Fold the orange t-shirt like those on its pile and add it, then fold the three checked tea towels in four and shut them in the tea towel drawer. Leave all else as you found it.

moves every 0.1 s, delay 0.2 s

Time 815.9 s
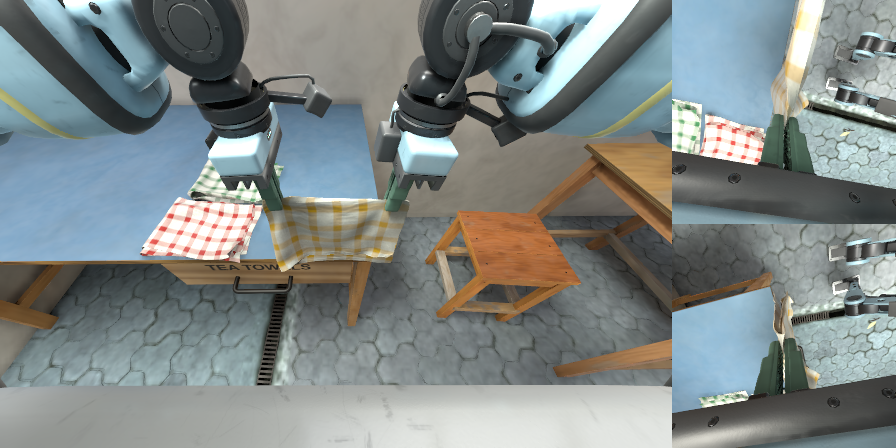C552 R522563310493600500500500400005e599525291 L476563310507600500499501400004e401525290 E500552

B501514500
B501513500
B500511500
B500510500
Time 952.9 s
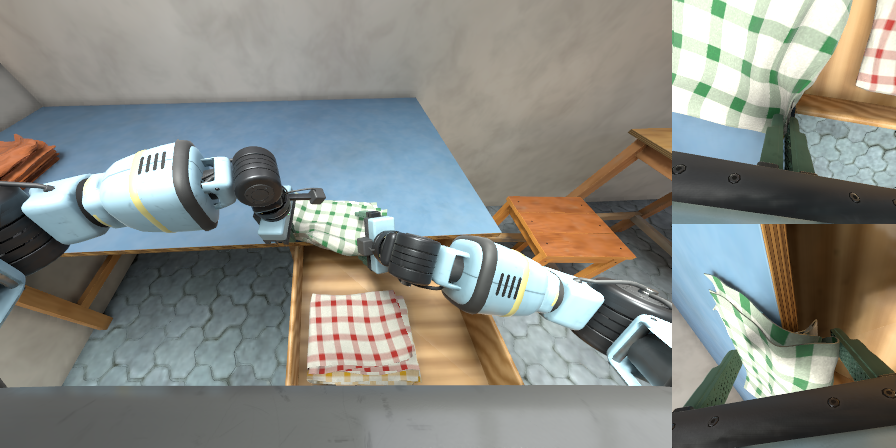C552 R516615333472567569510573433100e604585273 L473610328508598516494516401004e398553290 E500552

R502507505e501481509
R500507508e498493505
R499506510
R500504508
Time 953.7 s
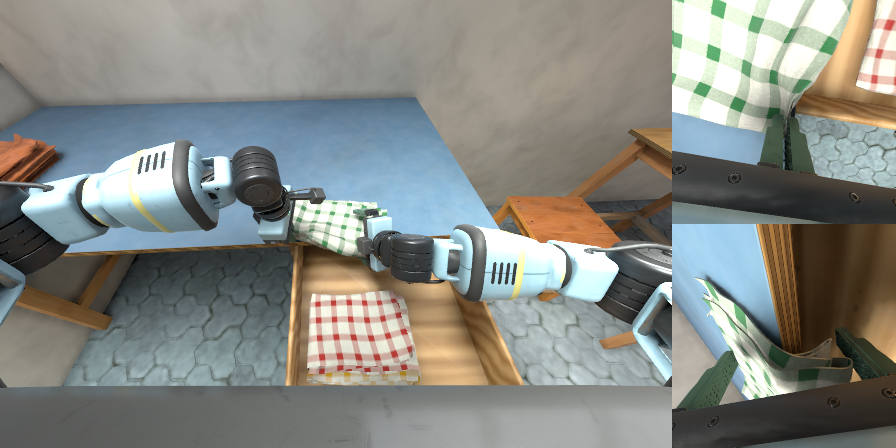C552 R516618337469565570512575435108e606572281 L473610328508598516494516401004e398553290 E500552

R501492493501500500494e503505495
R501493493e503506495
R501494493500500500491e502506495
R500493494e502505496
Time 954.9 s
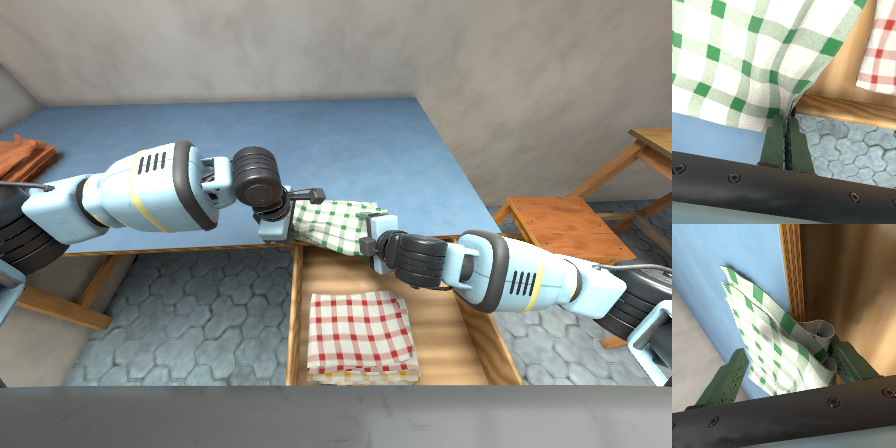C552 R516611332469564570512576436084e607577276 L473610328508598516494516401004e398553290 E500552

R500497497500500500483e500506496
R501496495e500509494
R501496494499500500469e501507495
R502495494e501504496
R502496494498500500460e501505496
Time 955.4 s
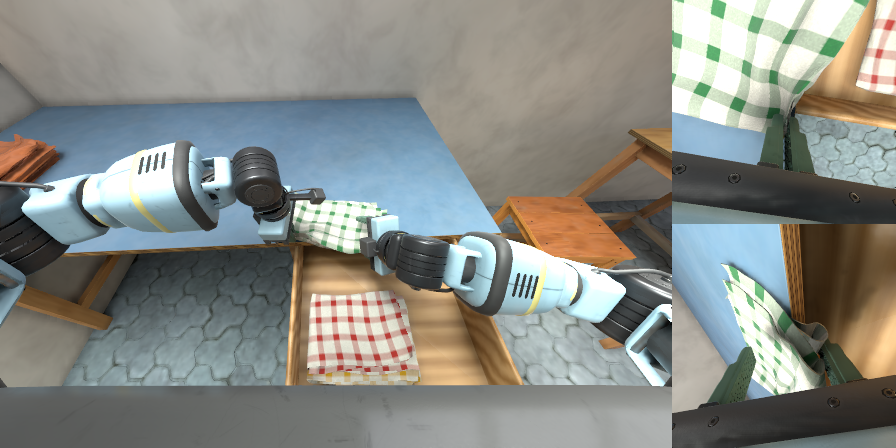C552 R516610331469564570512576436067e607579275 L473610328508598516494516401004e398553290 E500552

R502500494498500500471e501506495
R501504494498500499476e500507495
R501505496e500506496
R501505497499500500500
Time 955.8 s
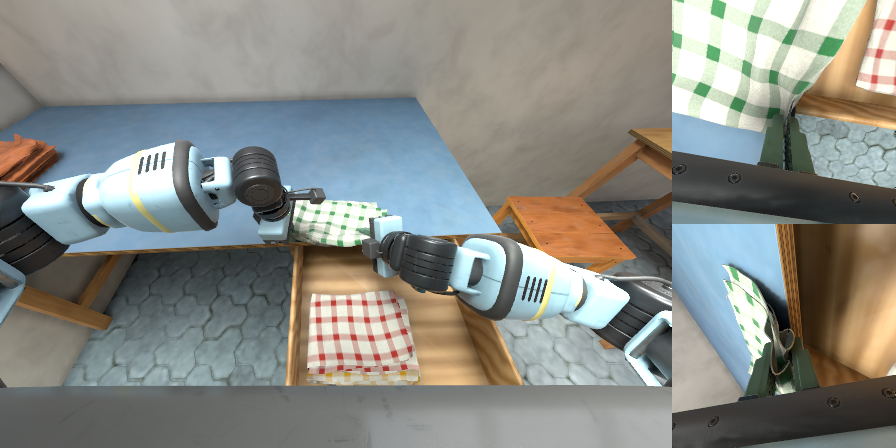C552 R517609328469566568512574434011e608581273 L473610328508598516494516401004e398553290 E500552

hold
hold
hold
hold
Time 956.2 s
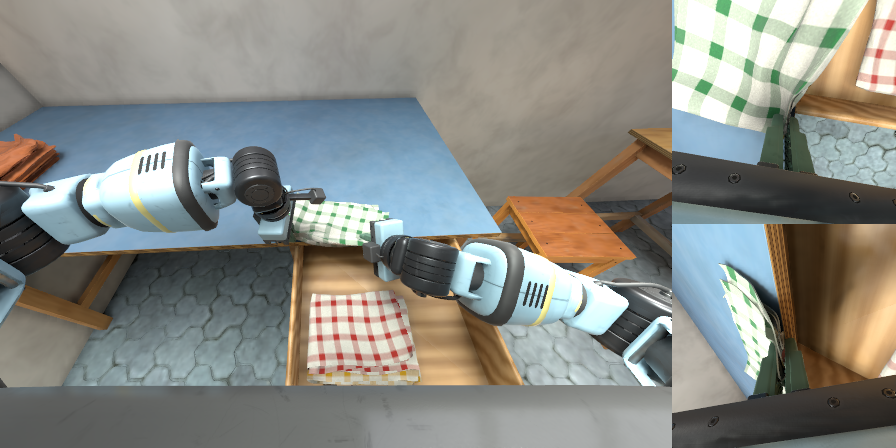C552 R517609327469566568512574434005e608583272 L473610328508598516494516401004e398553290 E500552

hold
R500499500496502498500 L500500500502498500500
R500494500494504497500 L500495500504497500500
R499489501491506496500 L499488500505496500500
R500485501489507495500 L499482501506495500500
R499482501487506496500 L500481500506496500500
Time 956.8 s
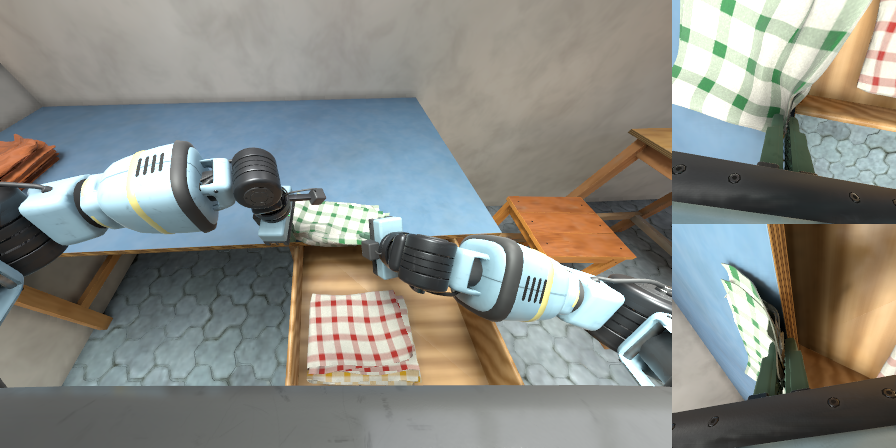C552 R517608326472569566512571431005e606582274 L473609327508598519496519402004e397553290 E500552

R499482501486505496500 L501481500505498501500
R499483501486505496500 L501481499504499501500
R500483502487505497500e484483517 L501481499503500500500
R500482502487505497500 L500482499503500500500
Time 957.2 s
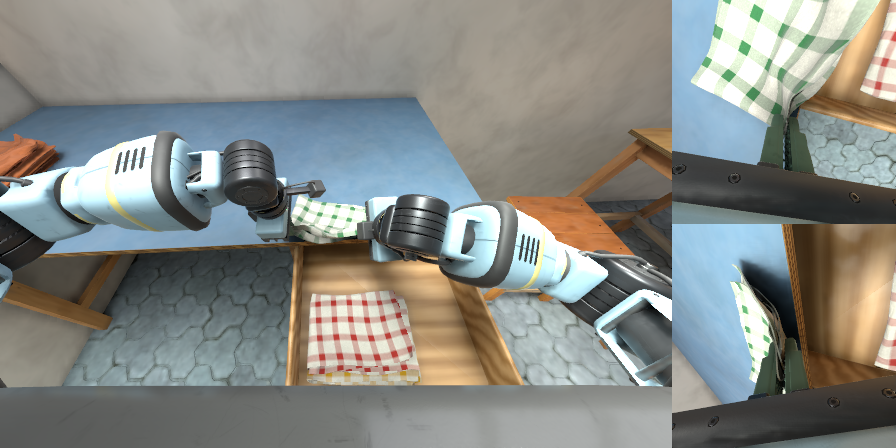C552 R517601327482582555509557418005e599577282 L473602328506596527502527404004e396549290 E500552

R500483502487505497500 L500484498503499500500
R500487501489504497500 L500487498503499500500e499490500
R501491501493503498500 L500491499502500500500
R500496500496501499500
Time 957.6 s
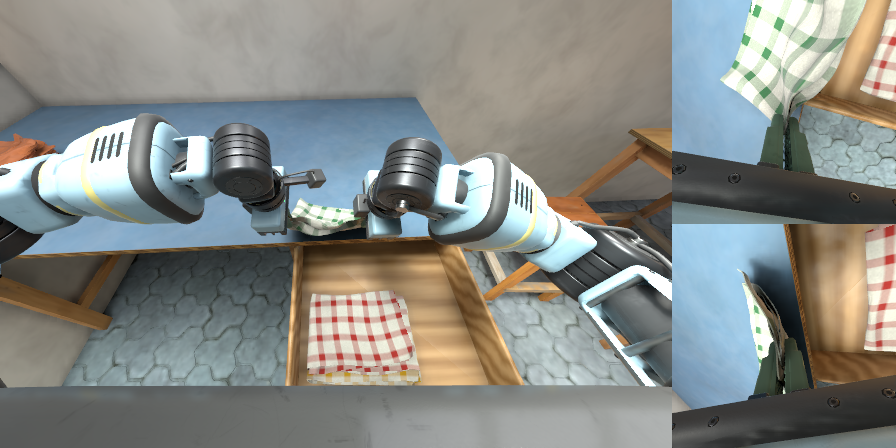C552 R517594328490592539504540408005e592571289 L473594327506595532502532405004e396546290 E500552

R500499500 L500499500
hold
hold
hold
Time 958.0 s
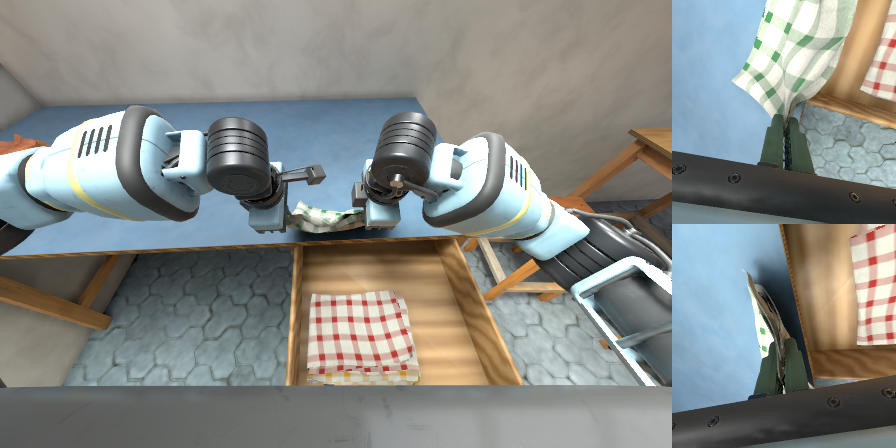C552 R517591328493594532503533406005e589569291 L473592327506594534502533406004e395544290 E500552

hold
R501490499498500500500 L501490499498500500500
R501480498495500500500 L501479497495499500500
R502471496492499500500e499474509 L501470495492499500500
R504468494490499500500e503463510 L502468493490499499500
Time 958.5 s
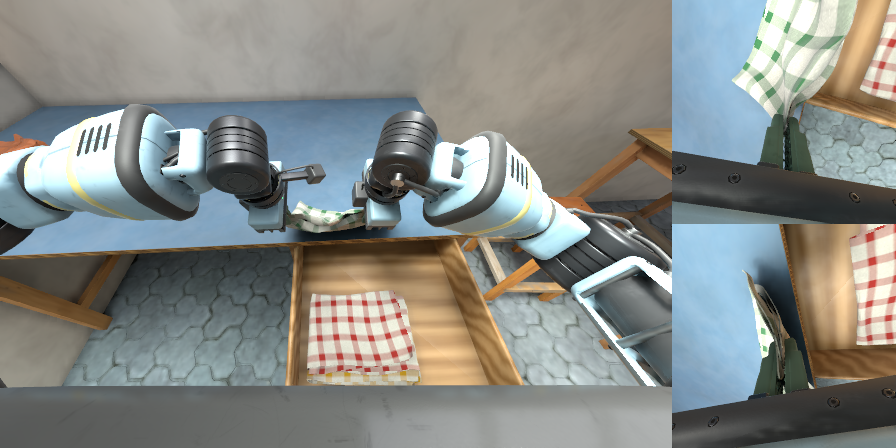C552 R517590328493595532503532405005e589568291 L473590326506594532502532405004e396543290 E500552

R505472493489499500500e505464507 L503473491489499499500
R506482490489499500500e506474503 L504482488489499500500
R507490485489500499500e509481500 L506490483489499500500
R509495478488500499500e512484498 L508495477488499499500
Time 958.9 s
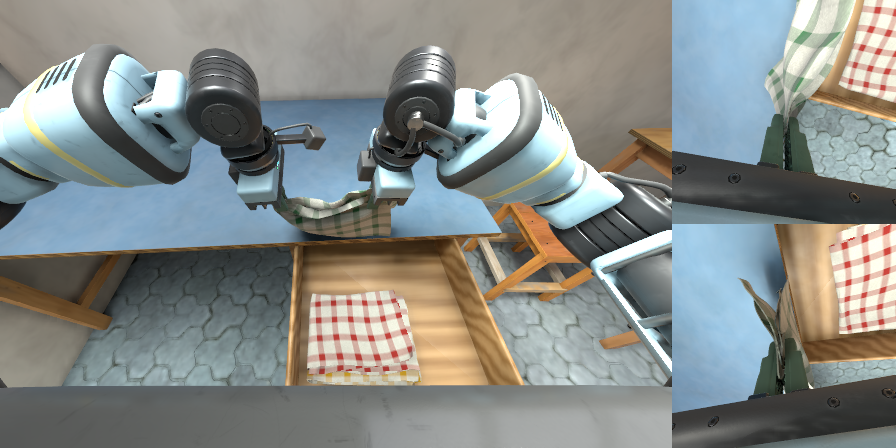C552 R519577325492598519504519402005e590555294 L474578324507598519504519402004e398537291 E500552

R511497470488500499500e516483496 L509498470488500499500
R512498464488500499500e519482494 L511499465488500500500
R512498462488500499500e521480492 L512499462488500500500
R511498462488500500500e520479491 L511499462489500499500
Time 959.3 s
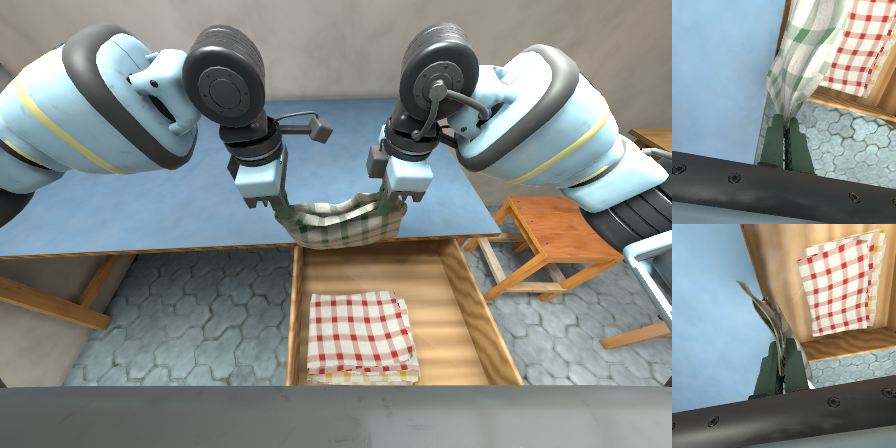C552 R522574316493600503504503400005e595547294 L477574314507600503505502400004e401536292 E500552

R511500464488500500500e517480491 L510500464489500499500
R510502466489500499500e516482491 L509501466490500500500
R510503468490500499500e514482491 L509503468491500500500
R509504468491500499500e515481490 L509505468491500499500
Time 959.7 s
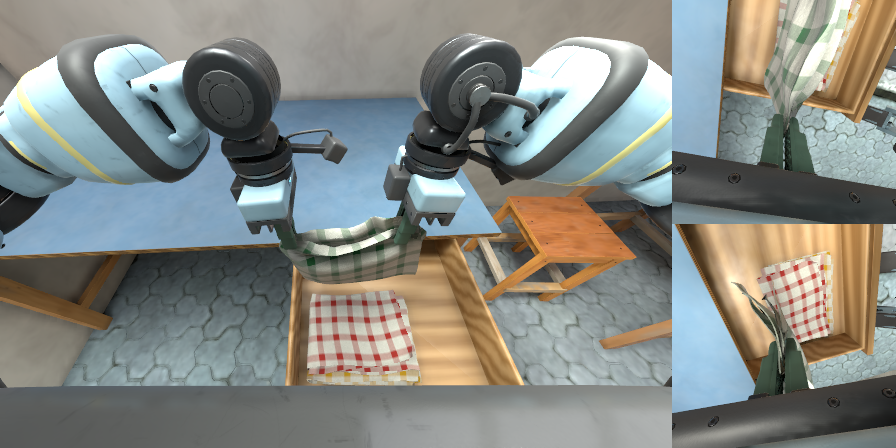C552 R527574300493599486504486401005e603539290 L482574298508599486505486401004e404537294 E500552

R509506468491500500500e512482490 L509506468491500499500
R508507468491499500500e511483490 L508507468491500500500e504505502
R508509468491500499500e510486491 L508509468491500500500e506509502
R508509470492500499500e508488492 L508509470491500499500
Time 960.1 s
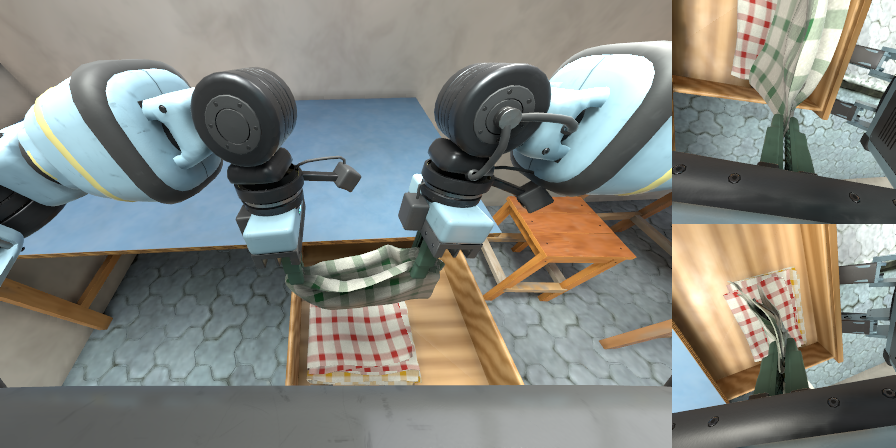C552 R531576286494596473504473404005e609530286 L486576284509596474505473404004e406540295 E500552

R506508476493500500500e506494494 L506508476493500499500
R504505484495500500500e503499497 L504506483495500500500
R502503492e500499499 L502503491
hold
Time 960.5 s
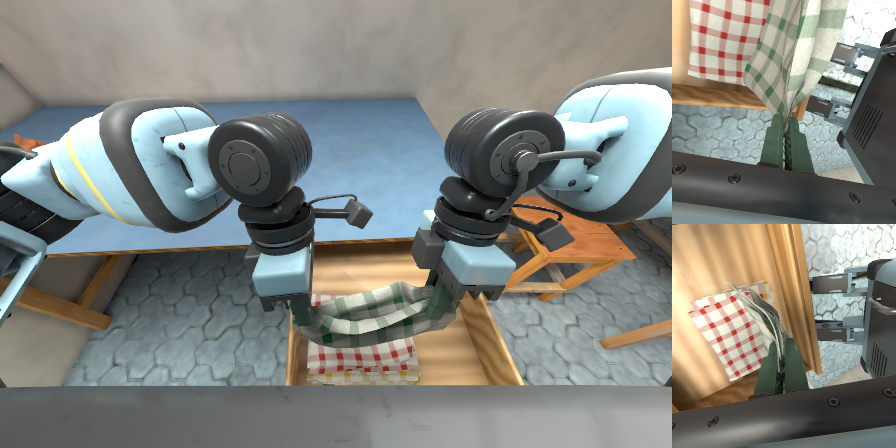C552 R534580274494592462504462408005e612526282 L489580272509592462505462408004e409544296 E500552

R500500500499500500500
R500499500
hold
hold
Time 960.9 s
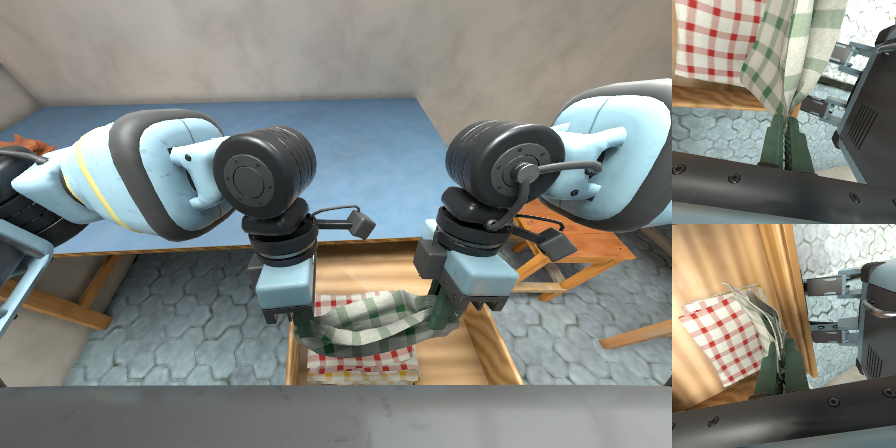C552 R534581272495591460504460408005e613526282 L489581269509591460505460409004e409546296 E500552

hold
hold
hold
hold
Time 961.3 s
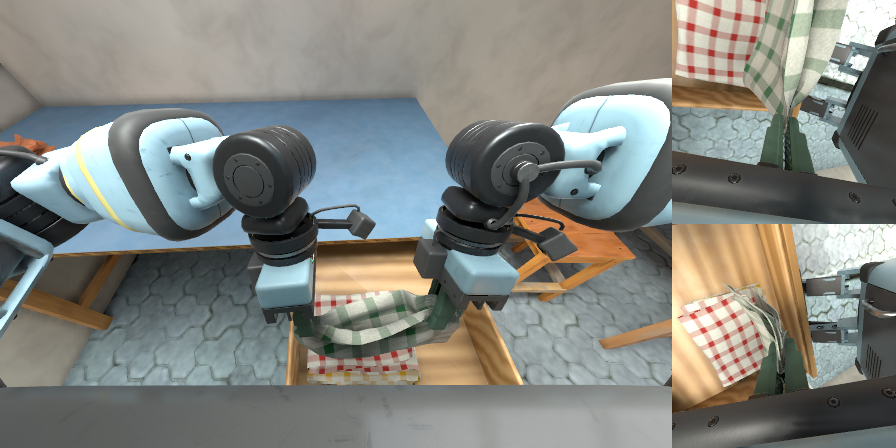C552 R534581272494591459504460409005e613526282 L489581270509591460505460409004e409546296 E500552

hold
hold
hold
hold
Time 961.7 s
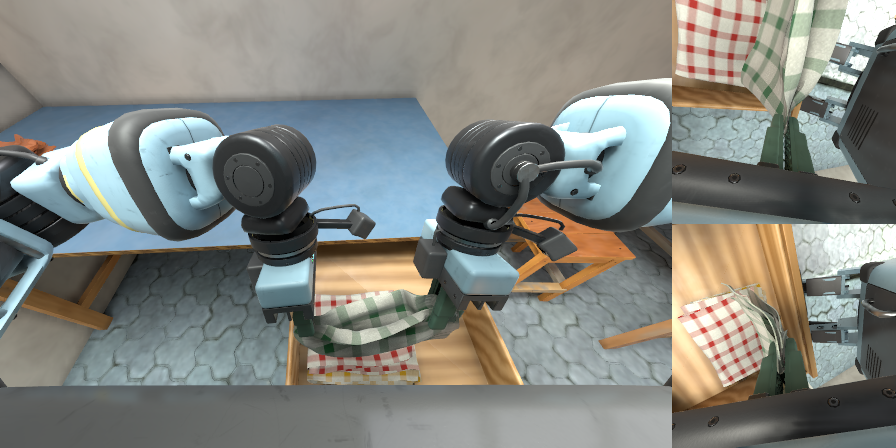C552 R534581272494591459504460409005e613526282 L489581270509591460505460409004e409545296 E500552

hold
hold
hold
hold
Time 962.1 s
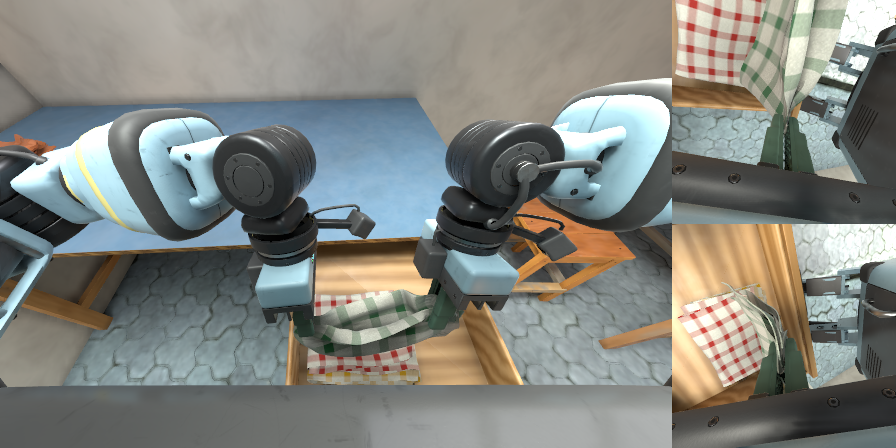C552 R534581272494591459504460409005e613526282 L489581270509591460505460409004e409545296 E500552

hold
hold
hold
hold
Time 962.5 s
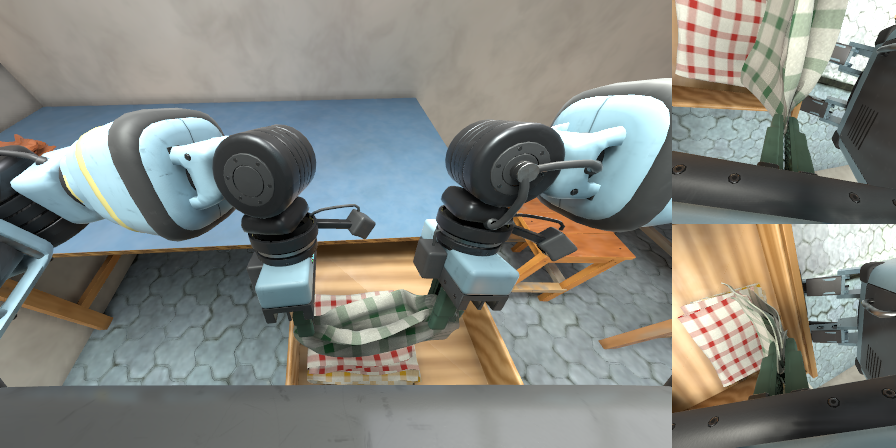C552 R534581272494591459504460409005e613526282 L489581270509591460505460409004e409545296 E500552

hold
hold
hold
hold
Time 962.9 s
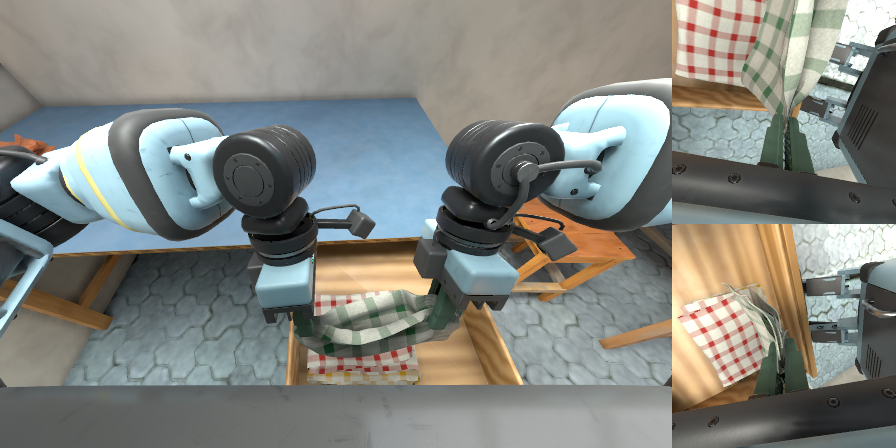C552 R534581272494591459504460409005e613526282 L489581270509591460505460409004e409545296 E500552

hold
hold
hold
hold
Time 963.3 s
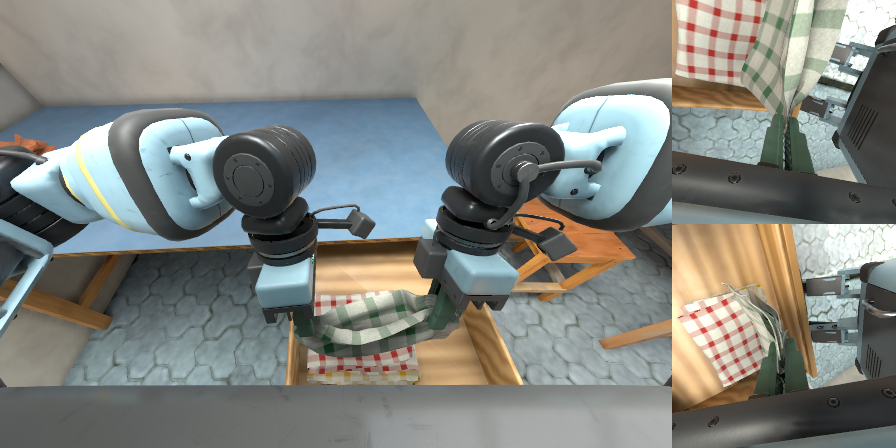C552 R534581272494591459504460409005e613526282 L489581270509591460505460409004e409545296 E500552

R500503496e498498500 L500503496499500500500
R500506491499500500500e499494499 L499506491
R499510487498499500500e497491500 L498510487498500500500
R499513486497499500500e496492501 L498513485498500500500
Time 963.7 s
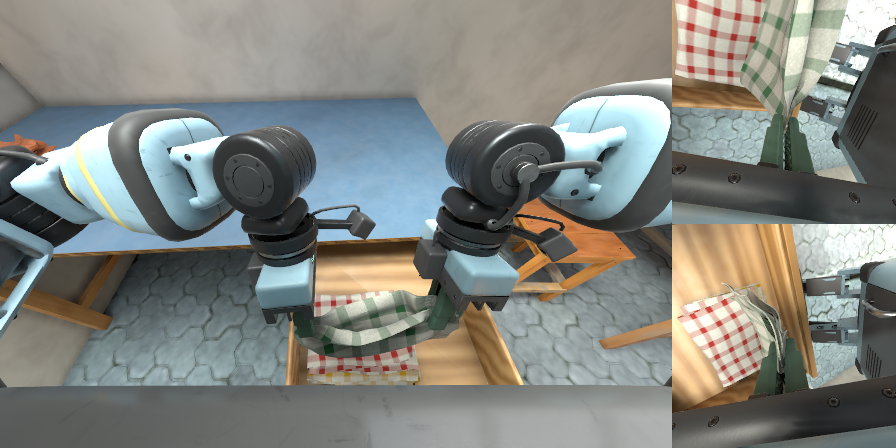C552 R534581271495591459504460409005e613525282 L489581269509591460505459409004e409546296 E500552

R499515485497500499500e497495502 L499516485497501500500
R499515487497500500500e497497502 L499515487497501500500
R499516488497500500500e497500503 L499515489497500499500
R500517490e497503503 L499517490
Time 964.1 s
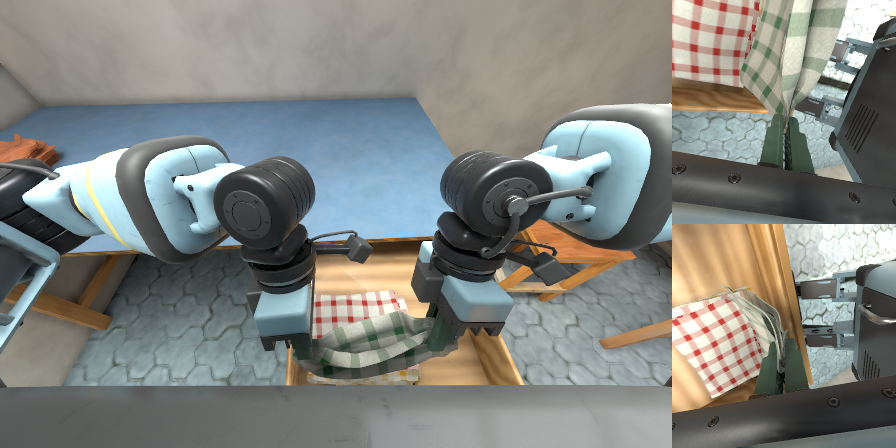C552 R534586265495590456504456410005e611522282 L488586263509590457504456410004e409550295 E500552

R500518492499500499500e494504505 L499518492499500500500
R500519494e496504505 L500520494
R500521496499500500500e494505505 L500521496499500500500
R501522496e496505504 L500522496
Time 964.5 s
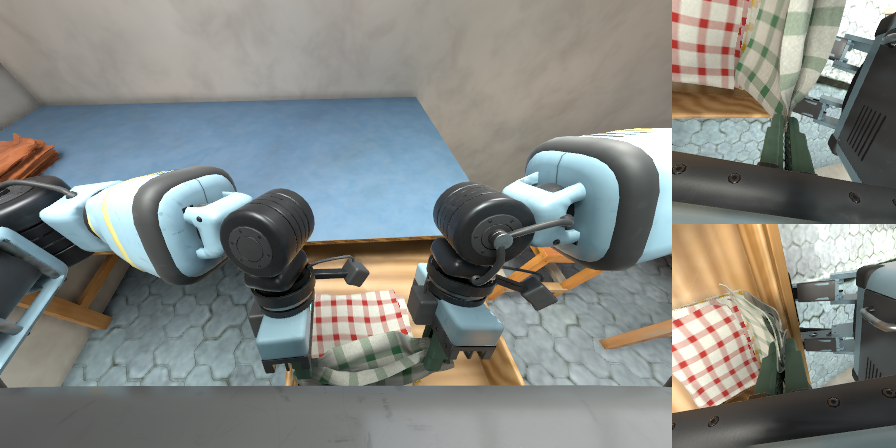C552 R534594261495589454504454411005e610523284 L488593259509588454504454411004e408555294 E500552

R500518498 L500517498
R500514501 L500514501
R500509511 L500509510
R499506519 L499507518e497498497
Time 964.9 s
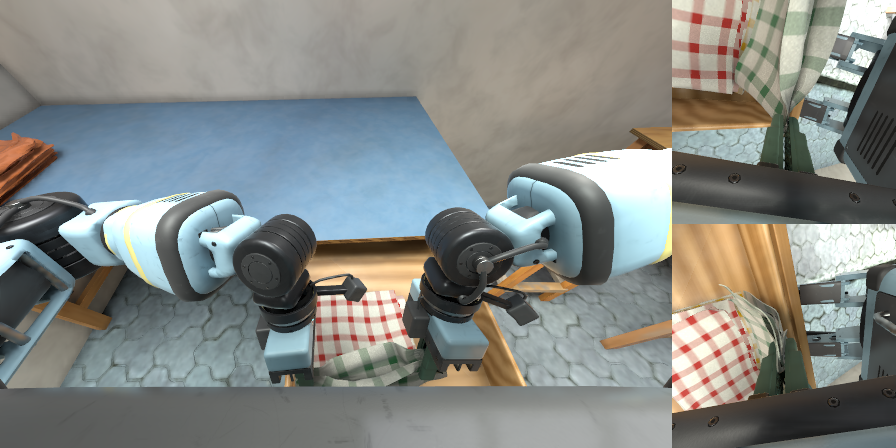C552 R534601259495588453504453412005e607524285 L488601257509588453504453412004e407560293 E500552

R499504521 L499504522
R499503521 L499503521
R499503520 L499503520
R498501520 L499501521
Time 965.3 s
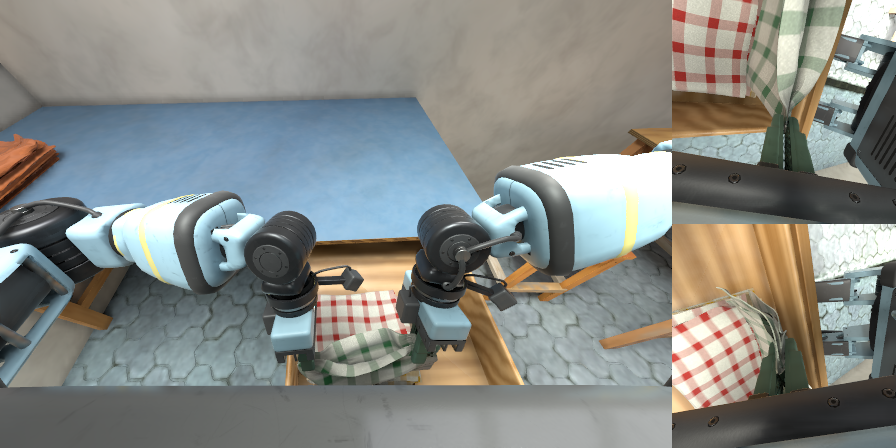C552 R533605266495588453504453412005e606527287 L488605263509588453504453412004e406561292 E500552

R498501520 L499501521
R499502520 L499502520
R499503520501500500500 L499503519
R499504519 L499504519501500500500
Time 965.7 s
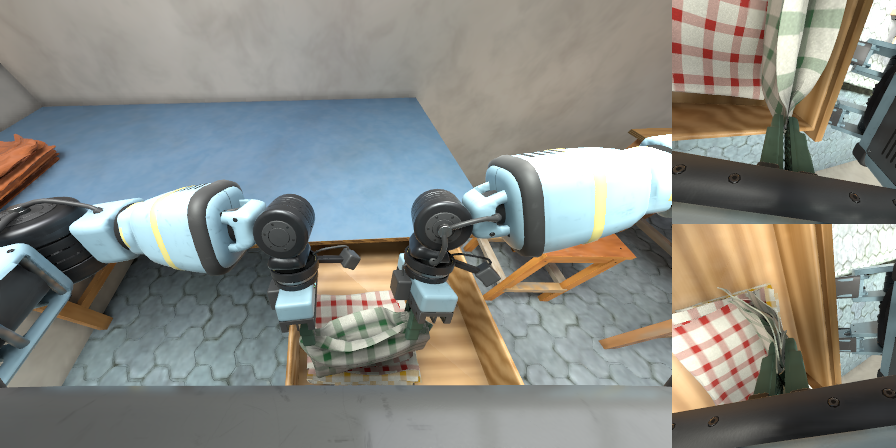C552 R533606274495588453504453412005e605528288 L488606272510588453504453412004e406561292 E500552

R499507518501500500500 L499507518502500500500
R499510517501500500500 L499510517
R500509513 L499509513501500501500
R500507509 L499507509
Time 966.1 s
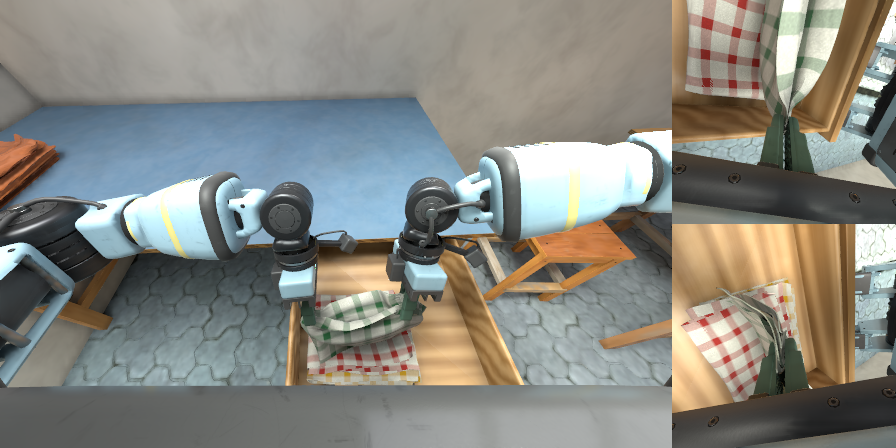C552 R533608282495589454504454411005e603530289 L487608280510588454504454411004e407561292 E500552

hold
R500501501 L500501501
hold
hold
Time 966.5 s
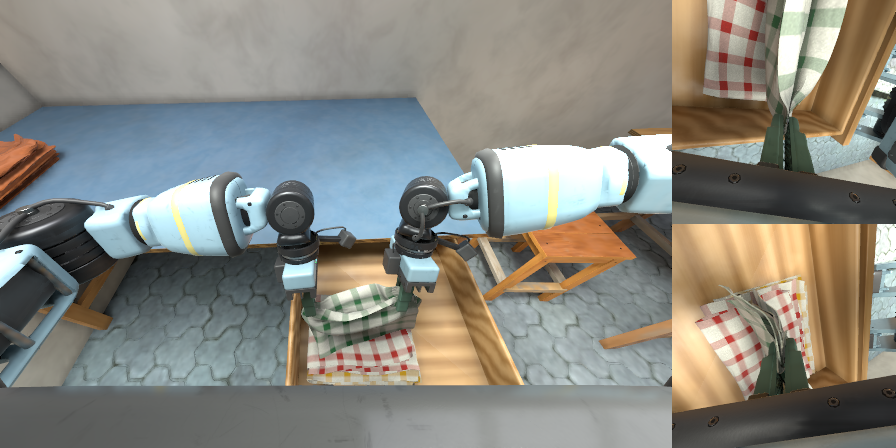C552 R532611287495589454504455411005e601532290 L487611284509589455504455411004e407562292 E500552

R500500500500500500500
hold
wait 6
Re504511499
Re508522497 Le500497501
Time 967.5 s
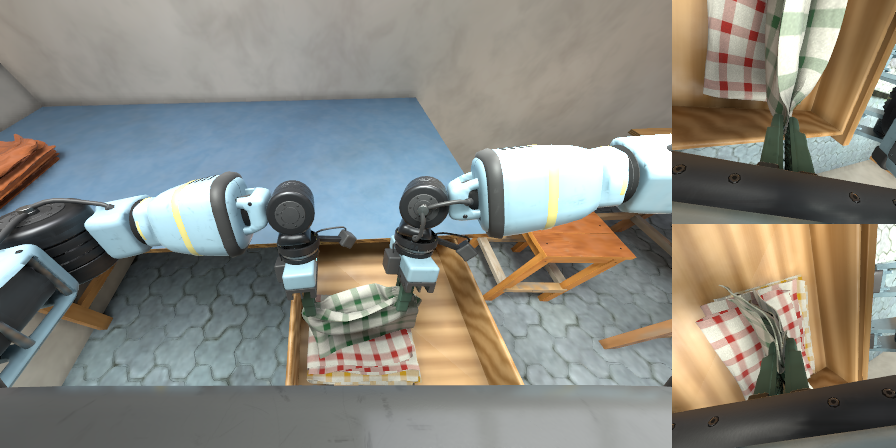C552 R532611287495589455504455411005e601532290 L487611285509589455504455411004e407562292 E500552

Re509527496
Re507525496
Re506525496
Re506525495
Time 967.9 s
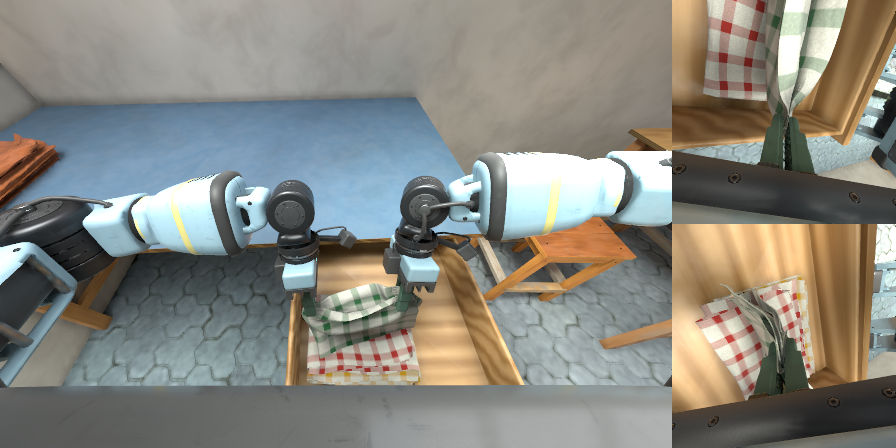C552 R532611287495589455504455411005e604539289 L487611285509589455504455411004e407561293 E500552

R500497501501500500500 L500497502502500500500
R500493504504500501500e502503498 L499494504504500500500
R499489508507499501500 L498490506507499500500
R499486511509498501500 L498486508509498500500
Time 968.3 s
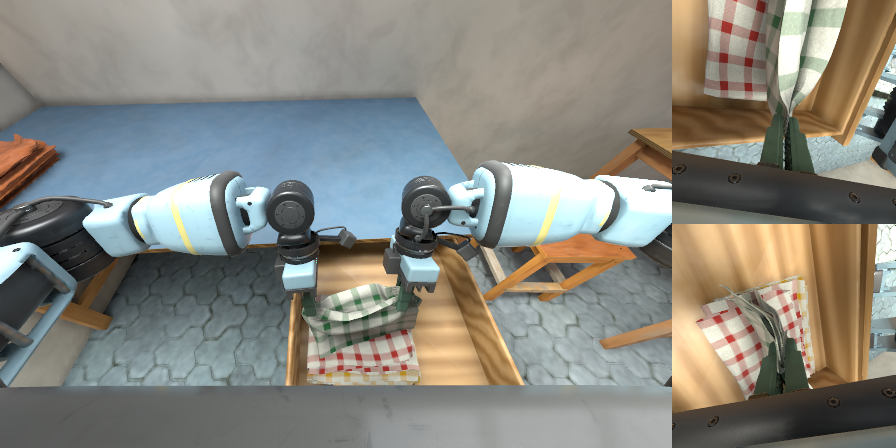C552 R532611287495589456504456410005e606548288 L487611285509589456504456410004e407561292 E500552

R499485513510498500500 L498485510511498501500
R499487514511499500500 L497488510511498501500
R499490513512499501500 L498490511512499501500
R499492513513499501500 L498492512513500501500
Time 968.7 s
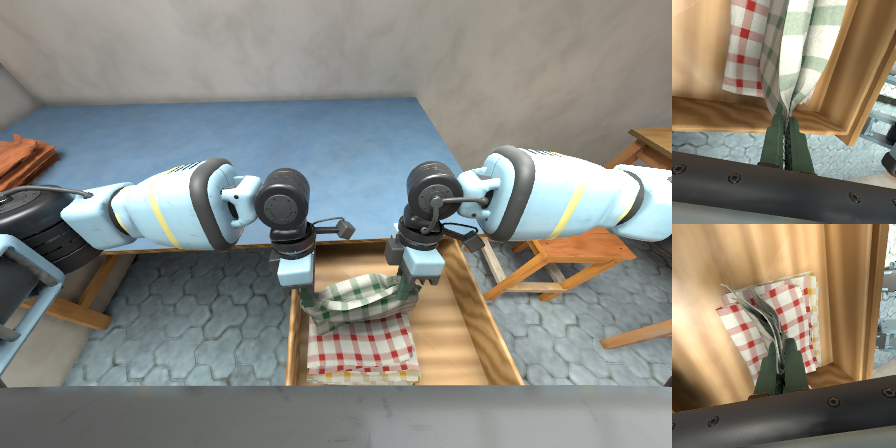C552 R532605291495594467507468406005e607544287 L486605288509594468506467406004e406556293 E500552

R499494512514499501500 L499493512513500501500
R499494513514500501500 L498494512514500501500
R499495513514500501500 L498495512514500501500
R499495512514500501500 L499496512514500501500
